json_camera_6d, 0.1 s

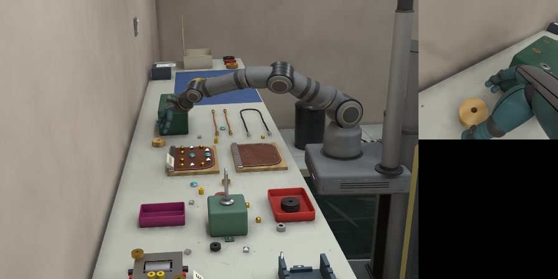R -179 -45 1877, -44 89 15, -34 -32 88, 71, tips 12 -3 104, 20 81 105, 5 81 105. Base. Camera 691, -4 -93 -35
{"arm": {"position": [-0.179, -0.045, 1.877], "rotation": [-0.831, -0.335, -0.443, -0.341, -0.322, 0.883], "gripper": 0.071, "thumb": [0.012, -0.003, 0.104], "index": [0.020, 0.081, 0.105], "middle": [0.005, 0.081, 0.105]}, "base": [0.000, 0.000, 0.000]}

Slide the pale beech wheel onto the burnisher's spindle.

{"arm": {"position": [-0.191, -0.021, 1.886], "rotation": [-0.825, -0.340, -0.451, -0.349, -0.321, 0.880], "gripper": 0.070, "thumb": [0.012, -0.003, 0.104], "index": [0.020, 0.081, 0.105], "middle": [0.005, 0.081, 0.105]}, "base": [0.000, 0.000, 0.000]}
